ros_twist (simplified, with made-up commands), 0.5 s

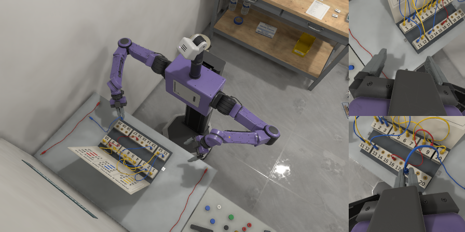R 455 -265 1048, 44 48 -76, 69 -72 -6, 11. L 418 223 1127, 47 -43 -77, -68 -73 -1, 94. Base. Camera 829 405 2477, -36 -25 -90, -59 81 1

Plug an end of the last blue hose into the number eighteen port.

right_twist: {linear: {x: 0.032, y: 0.034, z: -0.144}, angular: {x: 0.00, y: -0.07, z: 0.03}}
right_gripper: {position: 0.000}
left_twist: {linear: {x: 0.000, y: 0.000, z: 0.000}, angular: {x: 0.00, y: 0.00, z: 0.00}}
left_gripper: {position: 0.094}
cmd_vel: {linear: {x: 0.000, y: 0.000}, angular: {z: 0.000}}
